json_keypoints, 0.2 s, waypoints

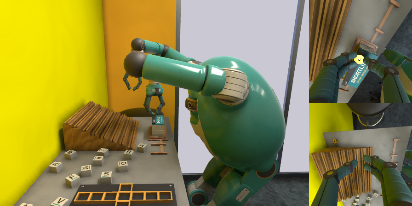R 436 -264 203, 17 -1 -99, -98 5 -17, 11, tips 0 -15 145, 12 13 146, -12 14 146. L 318 -119 98, 0 1 -100, -94 -33 0, 13, tips 0 15 144, 12 -16 146, -12 -14 146. Base. Camera 378 946 414, -5 -97 -24, -100 6 -1
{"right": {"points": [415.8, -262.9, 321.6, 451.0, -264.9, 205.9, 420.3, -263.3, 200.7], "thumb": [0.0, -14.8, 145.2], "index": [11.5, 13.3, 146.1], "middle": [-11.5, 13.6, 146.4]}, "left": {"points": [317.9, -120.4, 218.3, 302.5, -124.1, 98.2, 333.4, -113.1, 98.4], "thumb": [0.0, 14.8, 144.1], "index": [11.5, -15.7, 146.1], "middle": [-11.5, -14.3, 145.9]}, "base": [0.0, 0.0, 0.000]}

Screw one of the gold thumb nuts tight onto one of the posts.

{"right": {"points": [415.7, -263.4, 321.0, 451.0, -265.5, 205.3, 420.3, -263.9, 200.1], "thumb": [0.0, -14.1, 145.2], "index": [11.5, 12.7, 146.1], "middle": [-11.5, 13.7, 146.3]}, "left": {"points": [318.0, -120.5, 218.3, 307.8, -119.0, 98.3, 327.8, -118.5, 98.3], "thumb": [0.0, -6.9, 133.3], "index": [11.5, 4.4, 138.0], "middle": [-11.5, 3.2, 138.8]}, "base": [0.4, 0.0, 0.000]}
